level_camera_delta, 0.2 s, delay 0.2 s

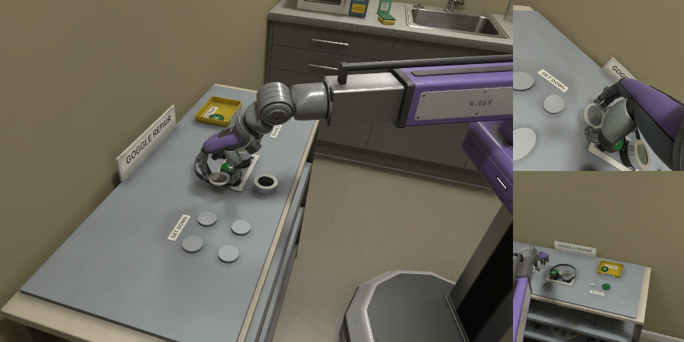R -58 544 697, 0 100 0, -96 0 28, 44, tips 15 18 122, 24 77 122, 6 76 123, -8 29 70, -17 30 62. Base. Camera 1467, 3 60 80, 100 -5 0

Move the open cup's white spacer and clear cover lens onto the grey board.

R479529430500500500485t500506499i500499500m500494499r500500498l501500501 B500500500
